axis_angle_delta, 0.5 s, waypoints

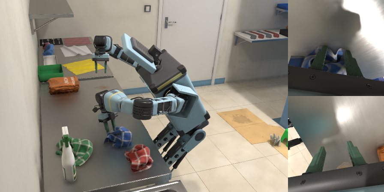R 443 -233 1111, 6 24 -97, 97 -23 0, 50. L 466 215 920, -15 27 -95, -85 -52 -1, 40. Base. Camera 737 1601 1887, -28 -84 -46, -95 30 3

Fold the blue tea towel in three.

right position: 0.0 0.0 0.0
left position: 0.0 0.0 0.0; gripper: 3.0
base: 0.0 0.0 0.0
